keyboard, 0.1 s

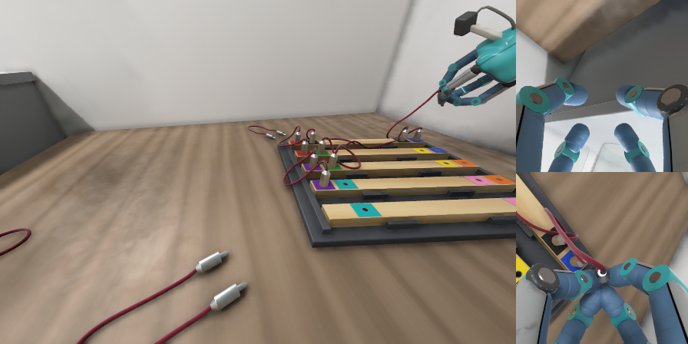R 387 65 398, -4 75 66, 97 -14 21, 1, tips 0 -11 120, 14 0 122, 0 4 116, -5 0 117. L -479 -13 272, -26 82 51, 21 56 -80, 34, tips 0 24 123, 24 0 123, 0 -24 123, -24 0 123. Base. Head -3 32. Camera 199, 0 52 85, 100 0 0

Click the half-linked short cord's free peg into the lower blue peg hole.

R> d4 f5 s19 k1 e5 j8 x1
